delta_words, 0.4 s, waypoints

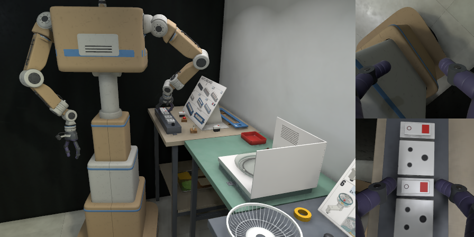R -87 534 1653, -15 84 52, 96 0 27, 46, tips 0 -30 145, 0 32 146. L -600 697 1299, 2 98 -18, -85 11 52, 58, tips 0 38 146, 0 -37 147. Base. Camera 1454, 0 34 94, 100 -1 0

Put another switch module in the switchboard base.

R up 3 near 1 tipaway 0 open 13t500493500i500505500 L right 0 open 1t500501500i500499500 B500500500
